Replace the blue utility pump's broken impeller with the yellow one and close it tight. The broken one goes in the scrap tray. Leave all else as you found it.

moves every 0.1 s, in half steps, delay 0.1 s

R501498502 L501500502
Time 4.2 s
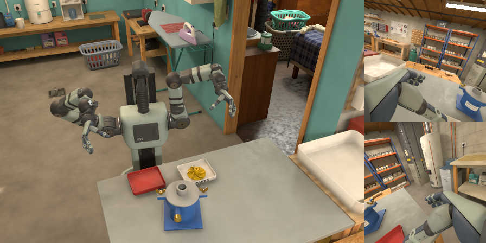C535 R405715516576547456444513418081t513490603i518589604m503590605r489590602e337716592 L539697551454546424415503553081t513510603i518411604m503411605r489410602e485692621

R501496502 L501498502
R501492502e500492500 L501492502e500492500
R499484503e500484500 L499484503e500484500
R500476504e499478498 L500476504e499476498
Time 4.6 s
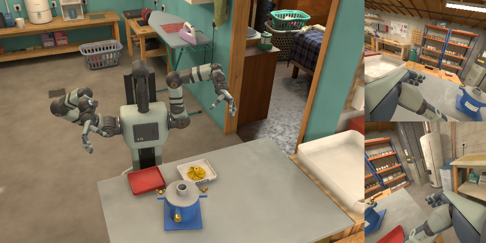C535 R405714516576547456444513418081t513490603i518589604m503590605r489590602e338716592 L540696551454546424415503553081t513510603i518411604m503411605r489410602e485692622

R500470504e499472498 L500470504e501470497
R501464502e500464500 L501464502e501464497
R501456502e502458499 L501458502e502460499
R501450502e504454500 L501450502e503458501
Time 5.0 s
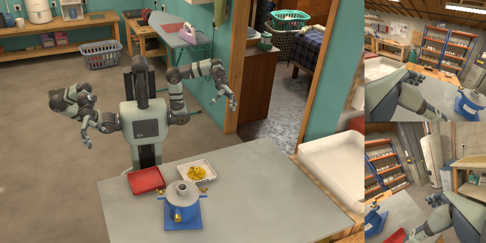C535 R405706516576547456444513418081t513490603i518589604m503590605r489590602e337709592 L539689551454546424415503553081t513510603i518411604m503411605r489410602e485685621

R501448502e504454500 L501448502e504458502
R499452503e503458501 L501454502e501458502
R499456503e500458500 L499456503e500460500
R499458503e500460500 L499458503e500460500
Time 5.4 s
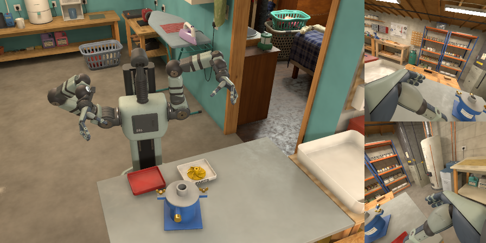C535 R405696516576547456444513418081t513490603i518589604m503590605r489590602e338699592 L540678551454546424415503553081t513510603i518411604m503411605r489410602e485676622

R501462502e499462498 L499462503e499460498
R501460502e499460498 L502462503e501460497
R501458502e500458500 L502458503e502460499
R500458504e500460500 L501458502e500460500
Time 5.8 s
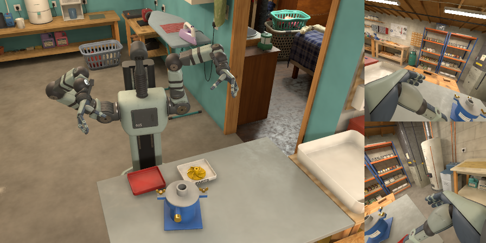C535 R405687516576547456444513418081t513490603i518589604m503590605r489590602e338690592 L540670551454546424415503553081t513510603i518411604m503411605r489410602e485667622

R500456504e502460499 L499458503e500460500
R501458502e502460499 L499458503e499460498
R501460502e499460498 L501460502e499460498
R499458503e500460500 L501458502e502460499
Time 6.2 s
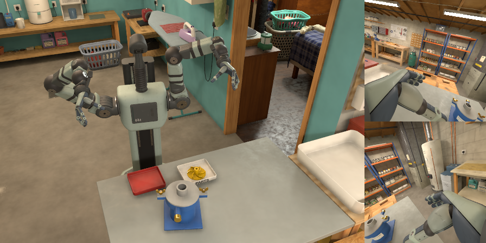C535 R405678516576547456444513418081t513490603i518589604m503590605r489590602e338681592 L539660551454546424415503553081t513510603i518411604m503411605r489410602e485658622

R499458503e500460500 L500458504e502460499
R501460502e500460500 L500460504e499460498
R501460502e499460498 L501462502e499460498
R499458503e502460499 L501458502e502460499
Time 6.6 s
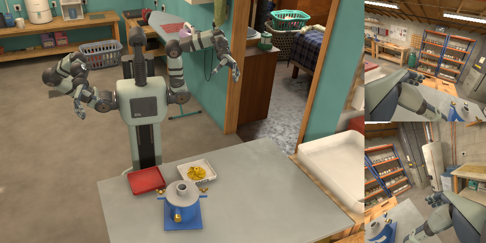C535 R405669516576547456444513418081t513490603i518589604m503590605r489590602e338672592 L539652551454546424415503553081t513510603i518411604m503411605r489410602e485649622

R499458503e502460499 L501458502e502460499
R502460503e499460498 L500462504e499460498
R502458503e499458498 L500460504e499458498
R499456503e500458500 L499456503e499458498
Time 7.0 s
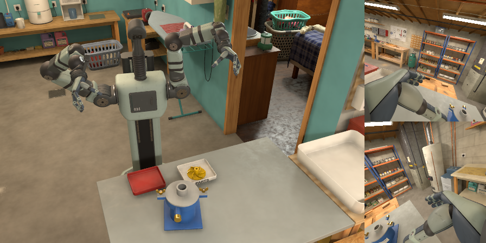C535 R405660516576547456444513418081t513490603i518589604m503590605r489590602e338663592 L540643551454546424415503553081t513510603i518411604m503411605r489410602e485640622

R499456503e500458500 L501456502e502458499
R501458502e502460499 L501458502e502460499
R502458503e502460499 L501460502e502460499
R502460503e499460498 L500460504e499460498
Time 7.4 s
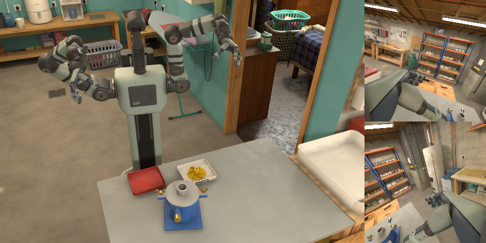C535 R405651516576547456444513418081t513490603i518589604m503590605r489590602e338654592 L539633551454546424416503553081t513510603i518411604m503411605r489410602e485631622

R499460503e499460498 L500460504e499458498
R499456503e500458500 L499458503e500458500
R499456503e502458499 L501456502e502460499
R502458503e502460499 L502458503e502460499
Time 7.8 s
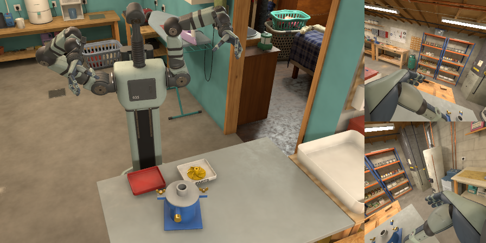C535 R405642516576547456444513418081t513490603i518589604m503590605r489590602e338645592 L539624551454546424416503553081t513510603i518411604m503411605r489410602e485622622

R502460503e502460499 L502460503e501460497
R502462503e499460498 L499462503e499460498
R499466503e496464498 L499468503e497460495
R499474503e496470498 L499474503e497466495
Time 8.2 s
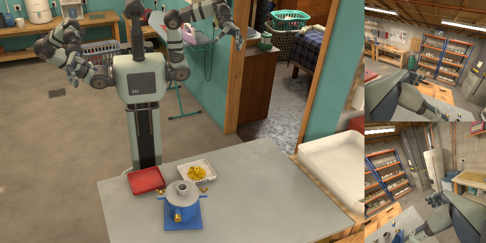C535 R405633516576547456444513418081t513490603i518589604m503590605r489590602e338636592 L539616551454546424416503553081t513510603i518411604m503411605r489410602e485613622

R501482502e499480498 L499482503e498478497
R501490502e502490499 L502490503e502490499
L502496503
hold
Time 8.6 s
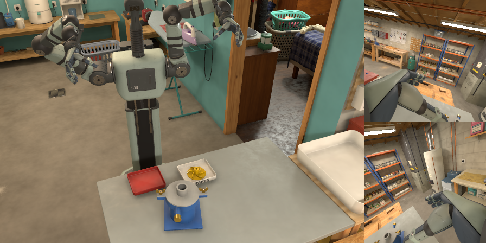C535 R405630516576547456444513418081t513490603i518589604m503590605r489590602e337632592 L539613551454546424415503553081t513510603i518411604m503411605r489410602e485608621

hold
hold
B503502500
B513507500
B526514500
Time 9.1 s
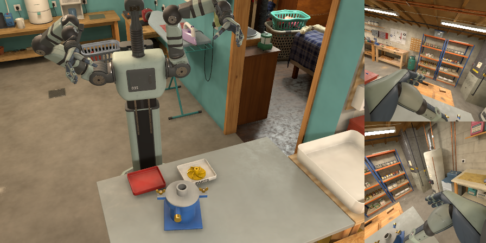C535 R405630516576547456444513418081t513490603i518589604m503590605r489590602e338632591 L539612551454546424415504553081t513510603i518411604m503411605r489410602e485608621

B537520500
B540523500
B536521500
B525514500
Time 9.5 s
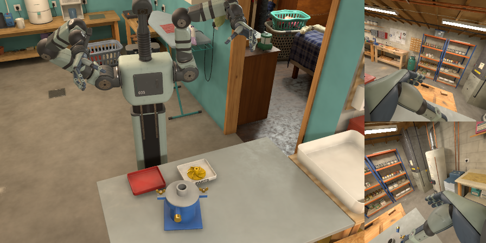C535 R418631500576548456444513418081t513490603i518589604m503590605r489590602e348631579 L553614535454546424415503553081t513510603i518411604m503411605r489410602e496608608

B511506500
hold
hold
hold
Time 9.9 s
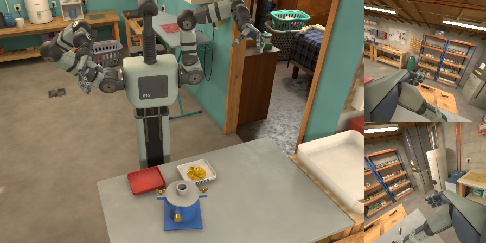C535 R420630498576547456444513418081t513490603i518589604m503590605r489590602e353632574 L555612534454546424416504553081t513510603i518411604m503411605r489410602e500608604

hold
hold
hold
hold
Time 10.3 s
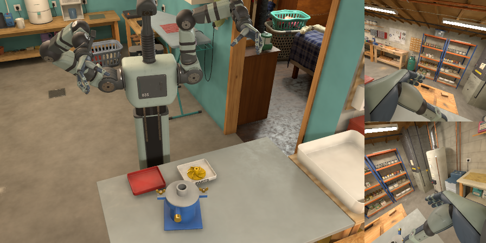C535 R421631497576547456444513418081t513490603i518589604m503590605r489590602e353632573 L555613532454546424415503553081t513510603i518411604m503411605r489410602e500608603

hold
hold
hold
Lr500501500
